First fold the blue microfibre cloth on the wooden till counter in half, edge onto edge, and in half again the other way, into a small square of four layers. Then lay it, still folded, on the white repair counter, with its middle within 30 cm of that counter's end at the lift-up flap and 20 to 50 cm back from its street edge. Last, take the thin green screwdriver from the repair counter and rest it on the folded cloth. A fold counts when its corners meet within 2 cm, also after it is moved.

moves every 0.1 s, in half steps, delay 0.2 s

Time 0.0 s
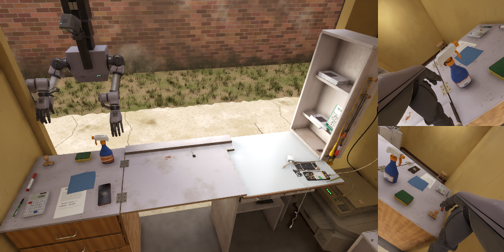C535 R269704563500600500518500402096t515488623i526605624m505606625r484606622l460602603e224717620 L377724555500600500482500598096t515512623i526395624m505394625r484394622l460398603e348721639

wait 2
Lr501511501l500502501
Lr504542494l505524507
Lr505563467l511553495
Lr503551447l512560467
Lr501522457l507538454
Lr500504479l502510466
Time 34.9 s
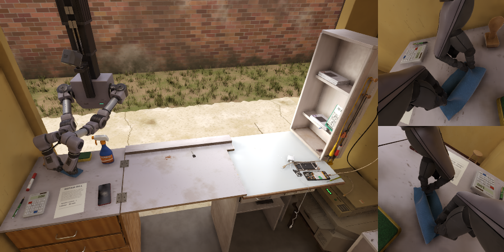C535 R298763505505590542534538414000t515537625i521549625m505547625r488543556l472540551e281736581 L322763497509596527562473574000t514459625i521450625m505454625r488457556l472460550e340723578

R502506504503502501500 L503506505502502499500t503480492
Rt502514495i500496498m500499498r500499502l500499501 Lt503488495i500505498m500500498r500501502l500501502
R498500501t501500498i501509501m500511500r500497506l500498505 L500500500503502501500t502503498i501492500m500488500r500501505l500501504
R498498501t500490499i501516501m500519500r500499507l501498507 Lt501514500i501485501m500481501r500502509l501503506
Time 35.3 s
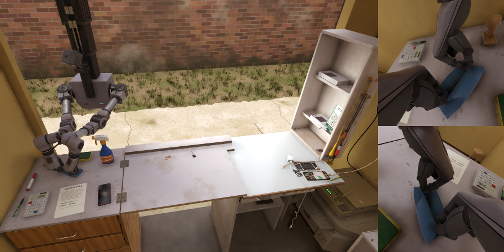C535 R298764505505590544533540414000t515537625i521549625m505547625r488543556l472540551e281736581 L322764497510595528563472573000t514459625i521450625m505454625r488457556l472460550e340724579

R500496500t501489500i502519500m500519501r500500507l500500506 L500496500500500500500i502483500m500485501r500502508l501502506
Rm500511501r500499505l500500504 Lt500512501m500489501r500501505l500501505
Ri501506499 L498498501m500495500
R500498500t500499500l500499501 Lr500500501
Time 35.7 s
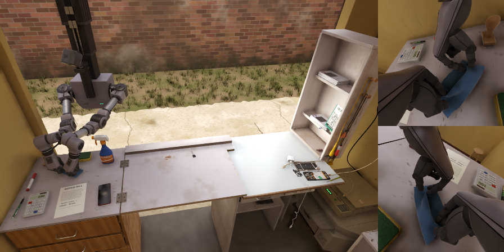C535 R298764506506590544533540414017t515530624i522561626m505564625r489541563l473538558e281736581 L322764497510595529563471572016t515469625i522438626m505438625r489460564l473463557e340723578

R500496500 L499496498
hold
L500498500
hold
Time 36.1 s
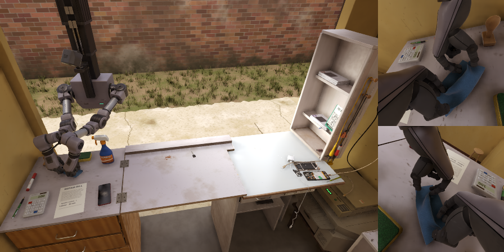C535 R298763506505590544533540414026t515526624i522568625m505568625r489540566l473537560e281736581 L322764497511595529563471572025t515473625i522433626m505433625r489460566l473463559e340722578

hold
hold
L502490499
L503478496
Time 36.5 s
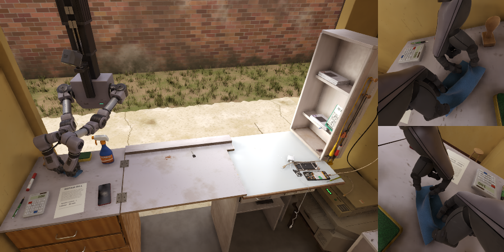C535 R298763506506590544533540414026t515526624i522568625m505568625r489540566l473537560e281736581 L322763498511595529563471572025t515473625i522433626m505433625r489460566l473463559e340723578

L503470496
L503474496
L502486499
hold
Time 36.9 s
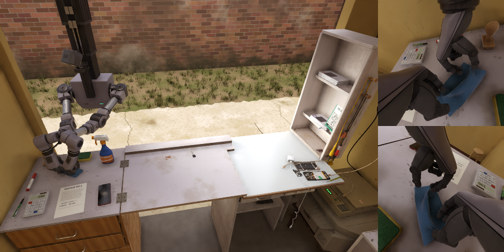C535 R298763506506590544533540414026t515526624i522568625m505568625r489540566l473537560e281735581 L323759497511595529563471572025t515473625i522433626m505433625r489460566l473463559e341720578

hold
L500500500
hold
L496506500496506502500
R500502500 L490514502492510502500
R498504501 L487520506490512502500
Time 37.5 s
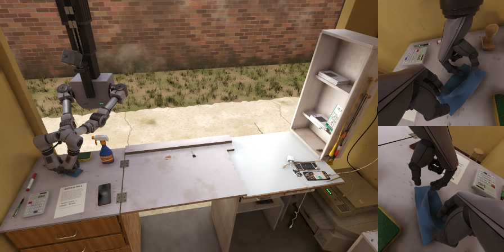C535 R298763506506590544533540414026t515526624i522568625m505568625r489540566l473537560e281736581 L323758497511595529563471572025t515473625i522433626m505433625r489460566l473463559e341719577

L489520505490510502500
R497502499 L495518503495508503500
R497502499 L498516501
L500516500
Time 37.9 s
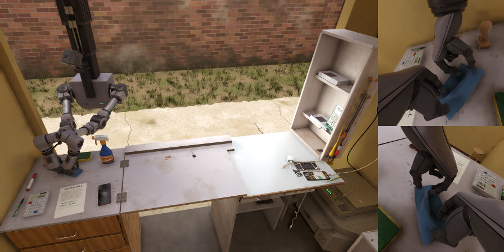C535 R298764506505590544533540414026t515526624i522568625m505567625r489540566l473537560e281736581 L321762497511597521569477569025t515473625i522433626m505433625r489460566l473463559e339726580

R498504501 L500514500
L500508500498500501500
R498504501502500499500
hold
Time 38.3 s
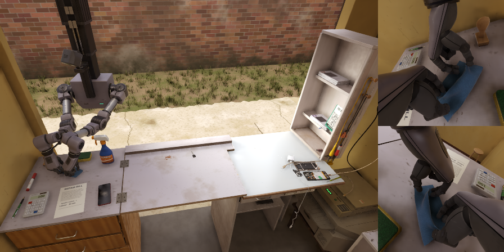C535 R298764505506590544533540414026t515526624i522568625m505567625r489540566l473537560e281736581 L320765497511597521570478568025t515473625i522433626m505433625r489460566l473463559e339727580

hold
R501502502m500502501
Rm500503501
hold
L505500497
Rm500503502 L509500496m500499500
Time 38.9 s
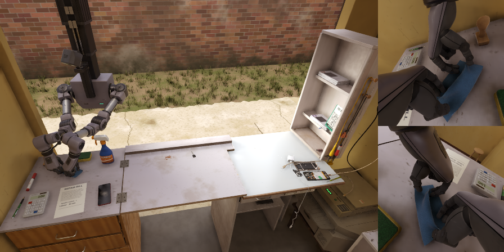C535 R298764505506590544533540415025t515526624i522568625m505566625r489540566l473537560e280736581 L320765497510597520570478568025t515473625i522433626m505433625r489460566l473463559e339728580

L513500494
Rm500504502 L514500496
L514500496
L512502497
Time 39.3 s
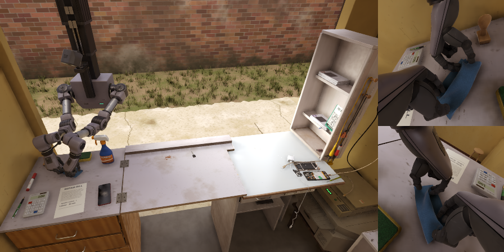C535 R298764505506590544533540414025t515526624i522568625m505566625r489540566l473537560e280736581 L322765496510597520570478568026t515473625i522433626m505433625r489460566l473463559e340727580

L511502495
Rm500505501 L511502495
L509500496
L504500500
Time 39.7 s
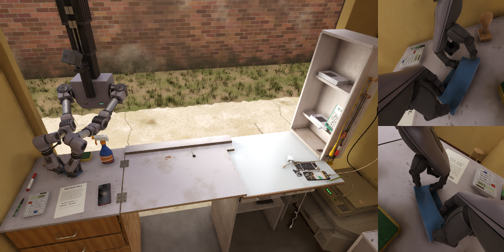C535 R298764505506590544533540414025t515526624i522568625m505566625r489540566l473537560e280736581 L325765495510597520570478568026t515474625i522433626m505433625r489460566l473463559e342726579

hold
Rm500505502
hold
R501498502
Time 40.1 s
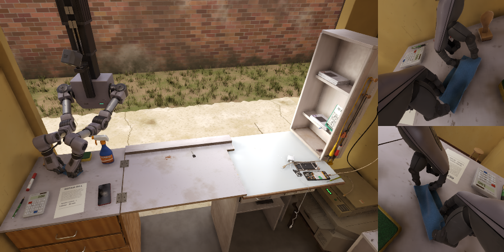C535 R298764505506590544533540415026t515526624i522568625m505567625r489540566l473537560e280736581 L326765495510597520570478568026t515474625i522433626m505432625r489460566l473463559e343726578

R501494502500498500500m500506502
R503490505500494500500
R503488507500488500500
R504486509500486500500m500498499
R503484507500488500500m500496499
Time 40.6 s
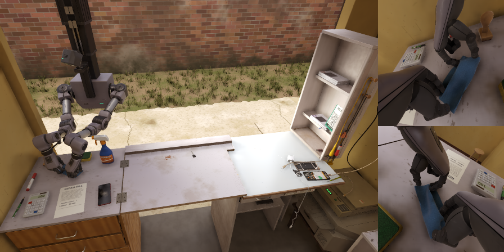C535 R298763506504590544535540416028t515526624i522568625m505572627r489540566l473537560e281735580 L325765495510597520570478568026t515474625i522433626m505433625r489460566l473463559e343726578

R503476505m500496499
R501472502
R500470500
R500472500 Lm500500501
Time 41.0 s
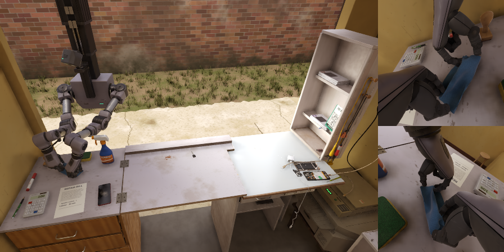C535 R298759507501590544541540418027t515526624i522568625m505569626r489540566l473537560e281734580 L325765495510597520570478568026t515474625i522433626m505433625r489460566l473463559e343726578

R500482500500498500500
hold
R500500500
hold
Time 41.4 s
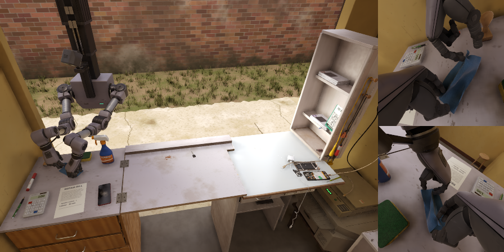C535 R298754507501590544541540418026t515526624i522568625m505568626r489540566l473537560e281732579 L325765495510597520570478568025t515474625i522433626m505433626r489460566l473463559e343726578

hold
R496506497498500501500 Lm500499500
R494510492496500500500
R490512489494500501500
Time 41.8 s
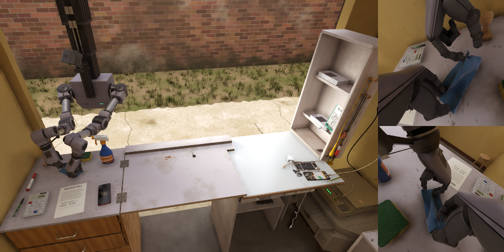C535 R298754507501590544542540418026t515526624i522568625m505568626r489540566l473537560e281731579 L325765495510597520570478568025t515474625i522433626m505433626r489460566l473463559e343726578

R490510489492500502500 Lm500499500
R490510489491500500500
R491512491493500499500
R491512491494500501500
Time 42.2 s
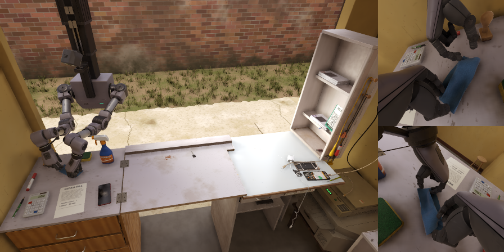C535 R296756505500592540542536417026t515526624i522568625m505568626r489540566l473537560e281733579 L325765495510597520570478568025t515474625i522433626m505433625r489460566l473463559e343726578

R492512493494500501500
R492514493
R489516492496500500500
R489514492496500500500
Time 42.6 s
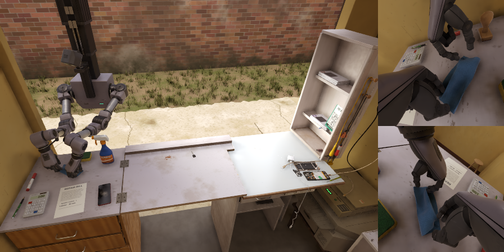C535 R294759503501593536542532415026t515526624i522568625m505568626r489540566l473537560e279735580 L326765495510597520570478568026t515474625i522433626m505433625r489460566l473463559e343726578

R492512493496500500500
hold
R497504499498500501500
hold
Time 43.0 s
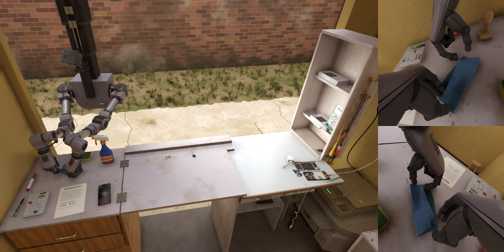C535 R293762501500594533542530414026t515526624i522568625m505568626r489540566l473537560e278737580 L325765495510597520570478568026t515474625i522433626m505433625r489460566l473463559e343726578

hold
R498484496 L499494498
R497466493t500502500i500498500m500497500 L498484496
R493458486494502501500t500505500i500495500m500494500 L497474493
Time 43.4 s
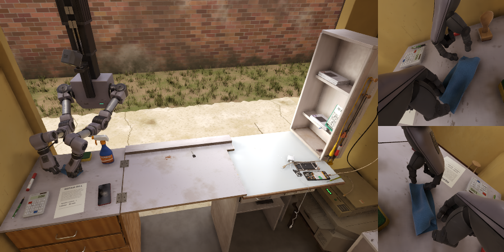C535 R293761501500595533542530414026t515526624i522568625m505568626r489540566l473537560e278737580 L325765495510597521570478568026t515474625i522433626m505432625r489460566l473463559e343726578

R489460481489504501500t500505499i500497500m500497499 L498466492
R485470478480506500500t500501500m500498500 L502452495m500501500
R481474474472508502500t499500500i500499500m500499500 L505432496
R480480472468510502500t500506499i500496499m500495499r500500499l500500499 L510412498500496500500
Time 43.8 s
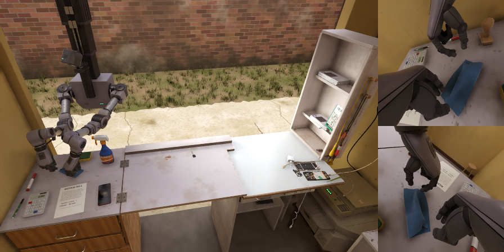C535 R291754498500596527540525412018t515531624i522564625m505564625r489540566l473537560e278734579 L325759494510597520570478568026t515474625i522433626m505432625r489460566l473463559e343722577

R480482472470510501500t499500500i500498500m500499500r500500501l500501500 L517400499498492501500
R483486477474508501500t500500501r500500501l500501500 L530398499494484501500
R488490484483504501500l500500501 L544404499491474500500
R496496491492502502500m500501500 L554422501491466500500
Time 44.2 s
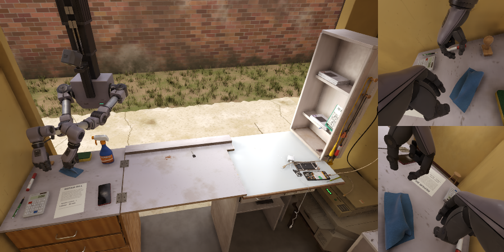C535 R287750491501600506534506406014t515533624i522562625m505561625r489540566l473538559e278738580 L328740493509598520567480571025t515474625i522433626m505433625r489460566l473463559e344714575

L555434500489464501500
L554442501489464501500
Rt500500499 L556440502489464501500
L556440502487464502500
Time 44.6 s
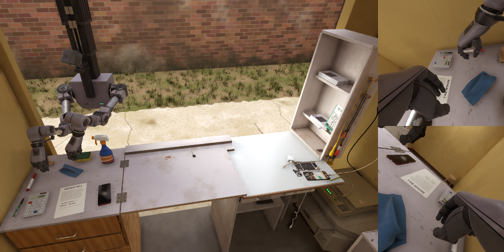C535 R286749489500600500532500405016t515531625i522562625m505562625r489540566l473538560e278739581 L338724493505599513549486586025t515474625i522433626m505433625r489460566l473463559e347714575

L555442500487464502500
L553444499489466501500
L551446500489468501500
L540454501491474500500
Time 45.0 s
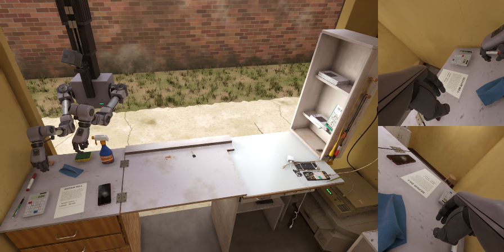C535 R286749490500600500532500405016t515531624i522562625m505563625r489540566l473538560e278739581 L351711493501600505522495597025t515474625i522433626m505433625r489460566l473463559e351713574

L529466502494480501500
L515484499497490499500
hold
L500500500
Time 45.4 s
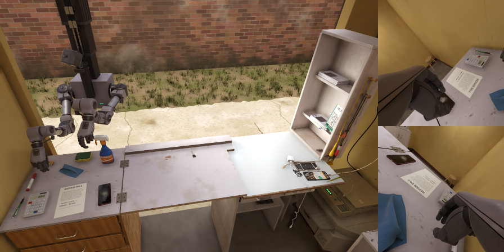C535 R286749489500600500532500405016t515531624i522562625m505563625r489540566l473538560e278739581 L358704493500600500507500600025t515474625i522433626m505433625r489460566l473463559e353711573

L498500501500500500500
hold
B494507503
B484518508
R504502505 B474530514
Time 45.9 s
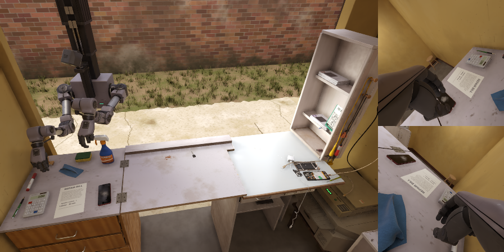C535 R286748490500600500532500405016t515531624i522562625m505563625r489540566l473538560e279739582 L358703493500600500507500600025t515474625i522433626m505433625r489460566l473463559e354711574

B467538518
B464542519
B466540518
B472532515
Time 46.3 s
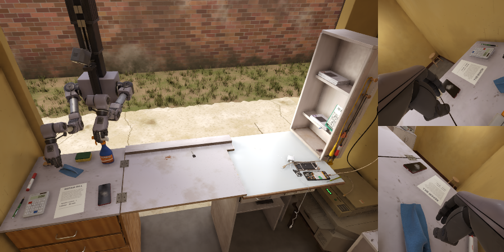C535 R305749500500600500536501407016t515531624i522562625m505563625r489540566l473538560e291739590 L377704506500600500503500600025t515474625i522433626m505433625r489460566l473463559e366711584

B482521510
hold
hold
hold
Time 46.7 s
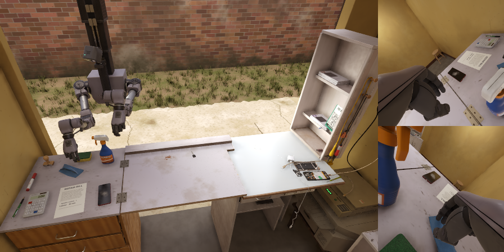C535 R324749512500600501540501408016t515531624i522562625m505563625r489540566l473538560e308739602 L395704521500600500499500600025t515474625i522433626m505433625r489460566l473463559e384711600

hold
hold
hold
hold
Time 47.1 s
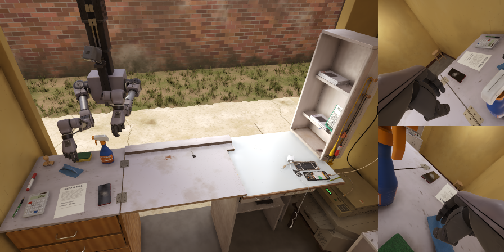C535 R322749511500600500539501408016t515531624i522562625m505563625r489540566l473538560e308739601 L394704520500600500499500600025t515474625i522433626m505433625r489460566l473463559e383711599

hold
hold
R488504496500508500500t500497500i500503500m500503500
R473508491500516500500t500496500i500504500m500504500
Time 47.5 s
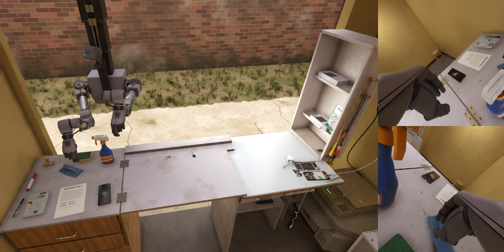C535 R322749511500600500540500408016t515531624i522562625m505563625r489540566l473538560e308739601 L394704520500600500499500600025t515474625i522433626m505433625r489460566l473463559e383711599

R456512487499526503500
R447514484499534503500i500502500
R440516482499538503500
R437516481499538503500
